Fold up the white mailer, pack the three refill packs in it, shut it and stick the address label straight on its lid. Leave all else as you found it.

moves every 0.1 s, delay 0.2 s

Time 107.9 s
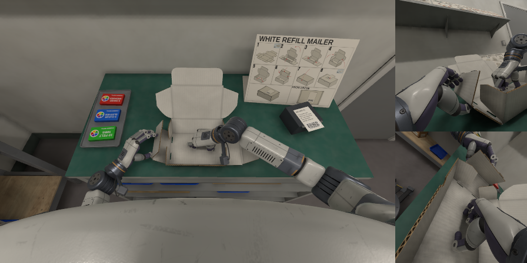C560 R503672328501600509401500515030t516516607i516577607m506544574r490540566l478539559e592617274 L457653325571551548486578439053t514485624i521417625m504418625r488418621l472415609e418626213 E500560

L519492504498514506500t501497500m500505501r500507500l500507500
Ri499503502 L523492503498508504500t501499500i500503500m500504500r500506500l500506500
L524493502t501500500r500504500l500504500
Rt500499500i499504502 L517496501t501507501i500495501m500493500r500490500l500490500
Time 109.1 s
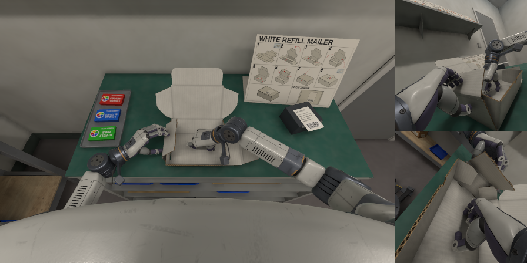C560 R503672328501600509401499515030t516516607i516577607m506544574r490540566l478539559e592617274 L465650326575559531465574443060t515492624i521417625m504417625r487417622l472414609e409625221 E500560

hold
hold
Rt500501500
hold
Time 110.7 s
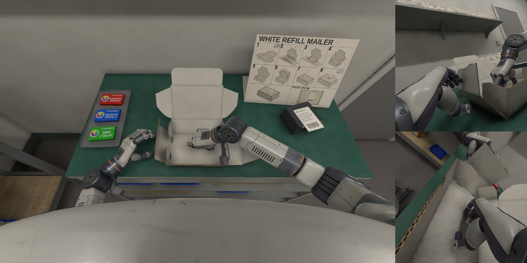C560 R503672328501600510401499515030t516516607i516579607m506544574r490540566l478539559e592617274 L451654325567550555490579440058t515490624i521418625m504417625r487417622l472414609e425626209 E500560

R504463499498501499500i500498502
R508448500499502500500i500499500
R516450498497505500500i500500499
R526455497496508501500
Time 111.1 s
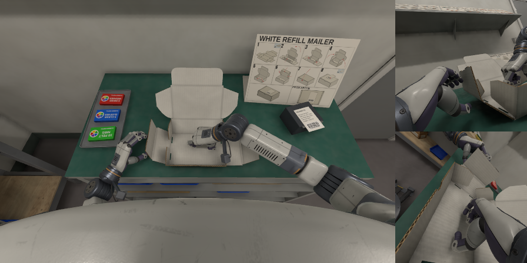C560 R504665327501600508401500516030t516516607i516578609m506544574r490540566l478539559e593615274 L448654324562547562499580440058t515490624i521417625m504417625r487417622l472414609e429626206 E500560

R533463497494510502500t499500500i500500499
R537471496492512503500
R535478496491514504500
R530484497490515505500
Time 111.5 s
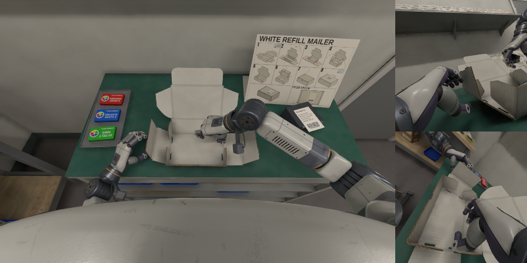C560 R513646326501600504403500526030t516516607i516578608m506544574r490540566l478539559e603609274 L448654324563547562499580440058t515490624i521417625m504417625r487417622l472414609e430626206 E500560

R524489498489514506500
R522493499488514506500
R521495498488515507500
R522495498488515507500
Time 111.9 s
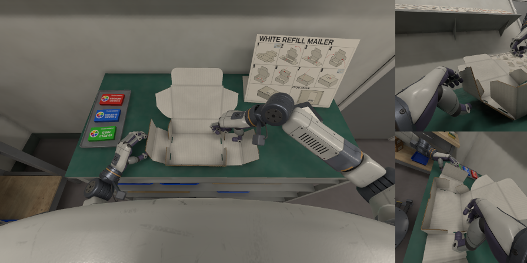C560 R526638324492599489411498546030t516516607i516578608m506544574r490540566l478539559e614603267 L448654324563547562499580440058t515490624i521417625m504417625r487417622l472414609e429626207 E500560

R521495497489515507500
R521495498489515507500
R519496498490513506500
R511497500494508504500
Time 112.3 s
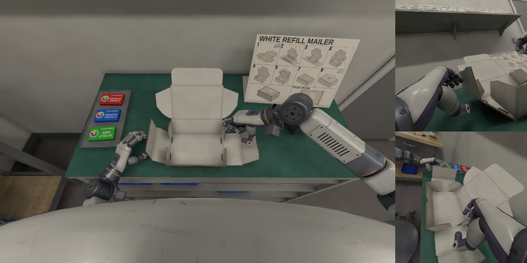C560 R534636323478595476424499565030t516516607i516578608m506544574r490540566l478539559e621599259 L448654324563547562499580440058t515490624i521417625m504417625r487417622l472414609e429626206 E500560

R503499500
hold
hold
hold
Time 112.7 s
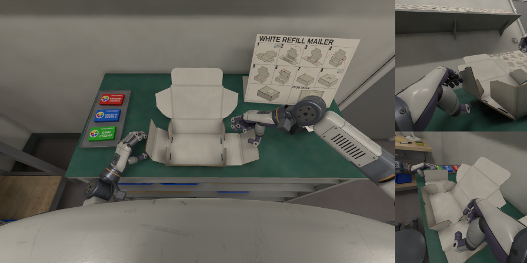C560 R538635322471591472430500572030t516516607i516578608m506544574r490540566l478539559e622597257 L448654324563547562499580440058t515490624i521417625m504417625r487417622l472414609e429626206 E500560

hold
L500501500
hold
L500501500
hold
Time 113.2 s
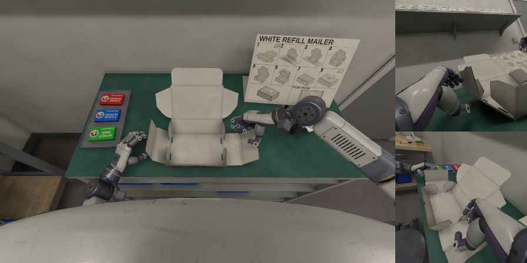C560 R538635322471591472430500572030t516516607i516578608m506544574r490540566l478539559e623597257 L448655324563547562499580440058t515490624i521417625m504417625r487417622l472414609e430626207 E500560

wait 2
Rt501498503i500504502m500500502
Rt502488510i500518506m499506517r500500506l501499503
Rt502472512i502532505m498534537r498513532l501500519
Rt500459503i503538500m498564536r496554548l496527543
Rt498461492i505534494m499577517r495585532l489567536
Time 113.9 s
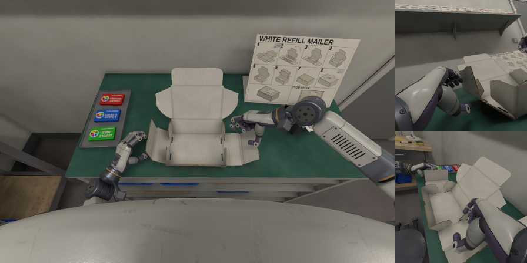C560 R538635322471591472430500572043t517509614i516588613m506546584r490539570l479539561e622597257 L448655324563547562499580440058t515490624i521417625m504417625r487417622l472414609e430626207 E500560

Rt497474488m500554500r499573510l490580509
Rt498489491i503510495m500525494r502540492l493559486
Ri501503498m500510495r502514493l499527481
Rt500498498r501508495l501510490
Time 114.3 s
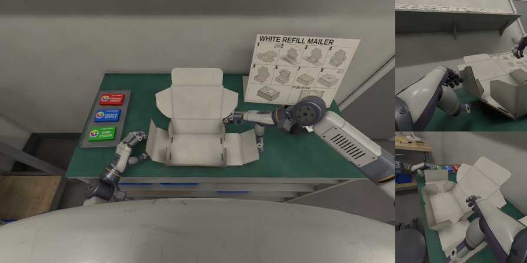C560 R538635322471591472430500572096t515465608i521628608m504625611r487622609l469615594e622597257 L448655324563547562499580440058t515490624i521417625m504417625r487417622l472414609e430626207 E500560

R498502501498505502500m500504498l501505494
R495505503496512505500t500499499r500503498
R492507505495517507500
R491507505495518508500
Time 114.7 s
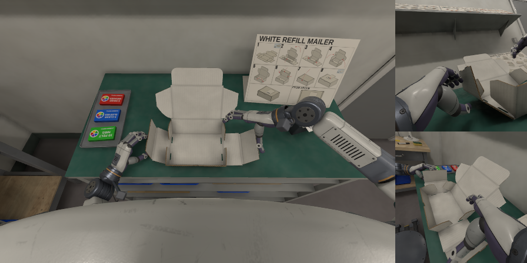C560 R537635322468590472434500575096t515464607i521630607m504630608r488630605l469625584e622597257 L448655324563547562499580440058t515490624i521417625m504417625r487417622l472414609e430626207 E500560

R491507505495518509500
R492508504495518508500
R491508504495518508500
R491508504495519508500
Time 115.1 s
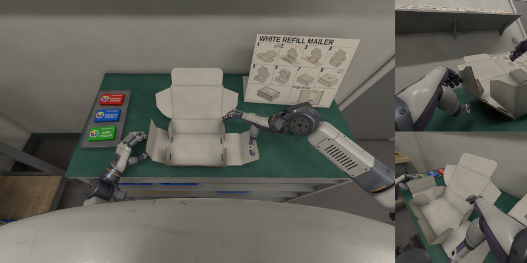C560 R533638325449583476457500590096t515464606i521630607m504630608r488630604l469625583e620602251 L448655324563547562499580440058t515490624i521417625m504417625r487417622l472414609e430626207 E500560

R491507504495518508500
R491507504495518508500
R490507504495518508500
R490508504495518508500e474525478
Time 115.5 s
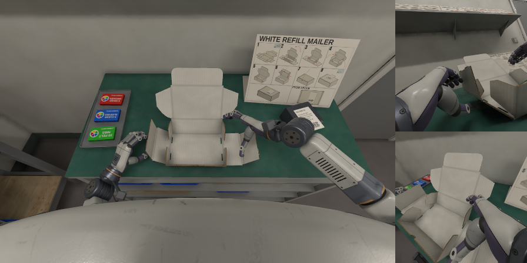C560 R528641327435575485482503598096t515464606i521630607m504630608r488630604l469625583e615609245 L448655324563547562499580440058t515490624i521417625m504417625r487417622l472414609e430626207 E500560

R490508504495518508500
R491508504495518508500
R493506503496514506500
hold
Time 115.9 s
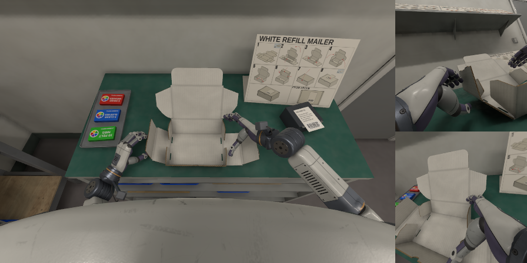C560 R524644329425566498506510599096t515464606i521630607m504630608r488630604l469625583e604618236 L448655324563547562499580440058t515490624i521417625m504417625r487417622l472414609e430626207 E500560

hold
hold
R499505500
R498509499 L500500500500501500500
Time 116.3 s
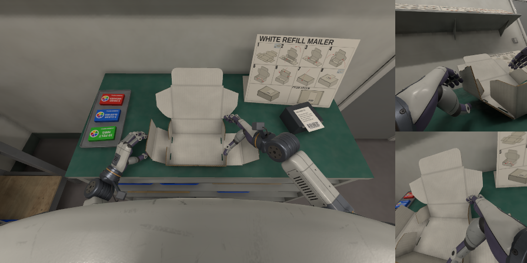C560 R523645330423564501512512599096t515464606i521630607m504630608r488630604l469625583e600621234 L448655324562547562499580440058t515490624i521417625m504417625r487417622l472414609e430626206 E500560

R498511499 L503500500500506500500e485499506
R498510500 L505500501500513500500
R498509501 L507500502500517501500
R499509500499500500500 L508500502499518501500
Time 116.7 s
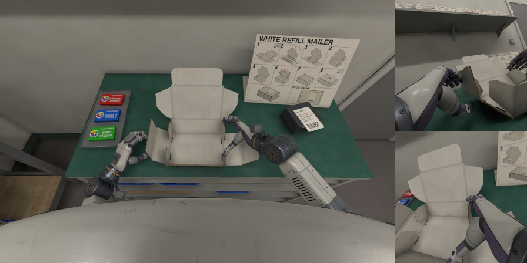C560 R523648330423564501512512599096t515464606i521630607m504630608r488630604l469625583e599621234 L449655324568547557494580441058t515490624i521417625m504417625r488417622l472414609e424626209 E500560

R500507500498500500500 L509500502499519501500
R500506499 L508499502499519500500
R500506500498500500500 L508499502499519500500i501500500
R500506498498500500500 L508500502499518500500
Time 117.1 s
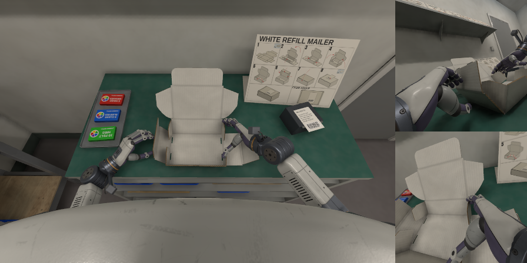C560 R522652330423564500512514598096t515464606i521630607m504630608r488630604l469625583e599621234 L453655324579548537478580444058t515490624i521416625m504417625r488417622l472414609e414626219 E500560

R500504489 L505500501500512501500i501501500
R500503478
R500504471498500501500i496497502
R499506472496500501500i495496503 Li500501500
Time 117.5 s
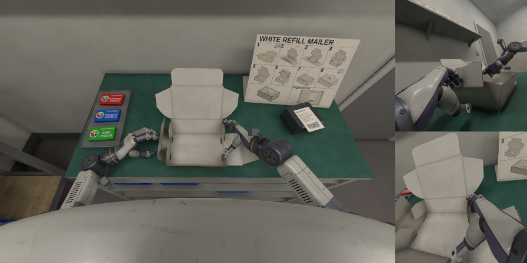C560 R522653326423564500512514598096t515464606i525633605m504630608r488630604l469625583e600621230 L455655324584549523468579448058t515490624i521416625m504417625r488417622l472414609e409626227 E500560

R500510482500500500500
R500513493505500499500i494494504
R500514498508499498500i493493505
R500514498508499498500t500504504i493489508m500494505r500494505l502495506
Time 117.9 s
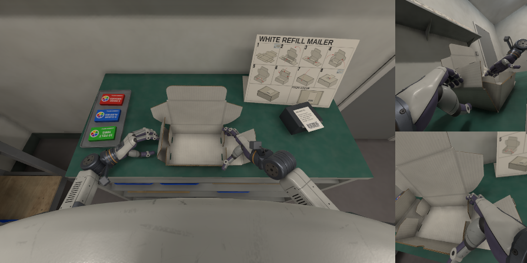C560 R522654319423564503512510599096t515464606i526633605m504630608r488630604l469625583e600619223 L455654324584549523468579448058t515490624i521417625m504417625r488417622l472414609e409626227 E500560

R501510500504500499500t500512510i495484513m500488510r500488510l503490511
R502506502499501500500i495485511m500488509l502490511 Li499500500
R503505505t498512509i496483512m500488509r500489509l501489510
R502505506496501500500t497511507i495488508m500495504r500495503l500495504 L502500502499499500500
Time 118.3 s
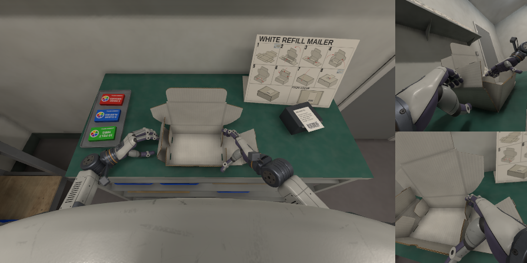C560 R523656320424564509512499599096t518466610i526629610m504623615r488623611l471619591e599619221 L455654324584549523468579448058t515490624i521417625m504417625r488417622l472414609e409626227 E500560

R503506506t497502502i495489506m500495503r500495503l500496503 L505498503500495502500
R503506506496501500500t496497497i494493503m500499500r500494503l500496503 L509496504501490505500e504499483
R504506506t496500499i493491504m500498500 L512495504501488507500e507499478
R503505505 L512494504501489507500i501500500e507499482
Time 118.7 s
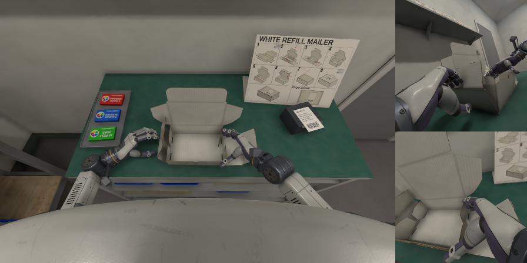C560 R524655322424564510513501599096t518471614i529620616m504614621r488614617l471610598e600619222 L457654325581551529470579446058t515490624i520417625m504417625r488417622l472414609e410626224 E500560

R503505504t498505503i492492504m500498501r500498502l500498501 L512495506501498509500
Rt498505502i493492503m500498501r500498501l500498501 L513496507500508512500i501499500
Rt498505502i493492504m500497502r500497502l500498502 L514497508499514515500
Ri493492504m500497502r500497501l500498502 L514497508499514515500
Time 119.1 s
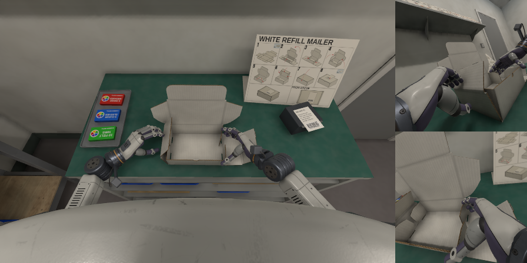C560 R524655324424564510514501599096t517474615i528616618m504612621r488610620l472606601e599620224 L461652327573561532462575446058t515490624i521417625m504417625r488417622l472414609e408625223 E500560

Rt499504502i493492504 L515497509500513516500
Rt499505503i493490504m500496502r500497501l501498501 L516498510500511517500
Rt499507503i493490504m500496501l500498501 L517499511500510518500i500500501
Rt499507503i493489504m500496501r500497500 L516500510502509517500
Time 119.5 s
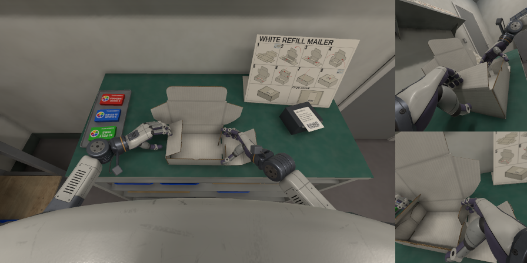C560 R524655324424564510514500599096t516478617i528614620m504609623r488607621l472604602e600620223 L467651330562576520437563455058t515490624i521417625m504417625r488417622l472414609e398621235 E500560

Rt499508502i493488504m500496501r500497500l500498501 L512500507506510513500
Rt499507502i493488504 L509501503510512508500i500500499
Ri493488505m500497501r500497500l500498501 L507501501513513504500m500500501
Rt499502501i493489505m500499501l500498501 L506501500515514502500
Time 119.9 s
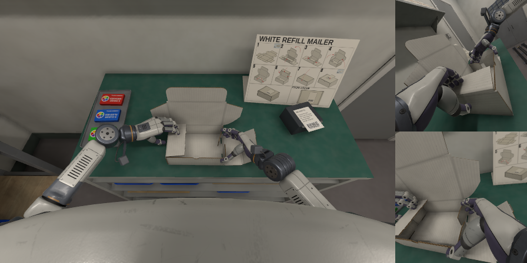C560 R525654324424564510514500599096t516483619i528612621m504604625r488603622l472602603e600619223 L471651332550585518422553467058t515490624i521416626m504417625r488417622l472414609e395619244 E500560

Rt499499500i493490504 L505501500515514502500
Rt499498499i493491503m500501500 L505501500514513502500i499501500
Rt499498499i493493503 L504501500509509502500
Rm500501500
